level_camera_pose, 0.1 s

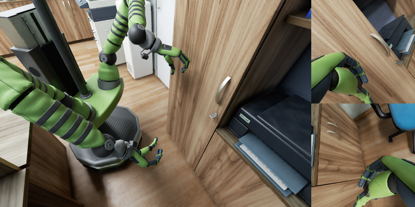R -2 601 307, 60 41 69, 30 68 -67, 40, tips 15 11 146, 23 66 143, 6 67 144. L 101 410 611, 36 93 11, -93 34 16, 39, tips 15 -14 147, 23 -67 143, 6 -69 143. Camera 1371, -1 73 69, 100 1 0
R500650327560541569530568433040t500500500i500500500m500500500 L525603403536593511407534516039t500500500i500500500m500500500

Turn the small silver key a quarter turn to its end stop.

R510653330564539566522573435030t500511501i500494498m500497499 L531601396542589518412535533046t499504499i501496501m500498500
